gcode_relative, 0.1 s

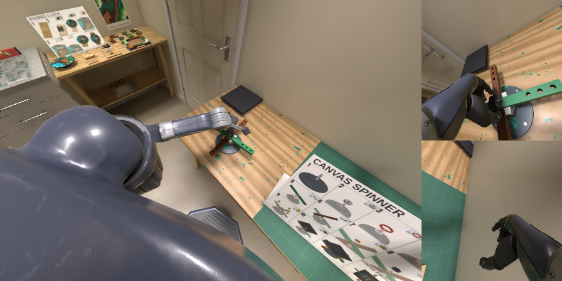R 584 -539 332, 27 -30 -92, 75 66 0, 47, tips 15 5 124, 14 89 125, 6 44 74, -10 40 66, -21 39 59. L 495 192 92, 0 -2 -100, -100 -8 0, 28, tips 15 -17 124, 15 -76 125, 6 -43 74, -10 -40 66, -21 -39 60. Base. Head 34 57. Camera 91 38 676, 45 30 -84, 56 -83 0

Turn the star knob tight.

T1 G91 G1 X0.2 Y-0.3 Z-0.3 A0.0 B0.0 C0.0 S46.8
T2 G91 G1 X0.0 Y-0.1 Z0.4 A-0.1 B-0.2 C12.8 S27.6
